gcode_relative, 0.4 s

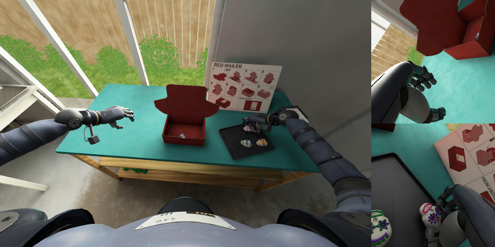R 556 -386 829, 0 0 -100, 83 56 -1, 25, tips 16 19 106, 16 74 107, 6 44 65, -10 40 58, -21 40 53. L 502 298 955, 31 -3 -95, -61 76 -22, 47, tips 15 -16 125, 21 -78 125, 4 -78 126, -13 -78 121, -27 -80 109. Base. Head 0 53. Camera 124 0 1448, 61 0 -80, 0 -100 0

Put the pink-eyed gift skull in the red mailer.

T1 G91 G1 X0.3 Y-0.6 Z19.2 A0.0 B0.0 C0.0 S10.0
T1 M100 (ring) -0.4 1.3 -0.9
T1 M100 (little) -0.3 0.8 -0.9
T2 G91 G1 X0.0 Y0.0 Z0.0 A0.0 B0.0 C0.0 S47.1
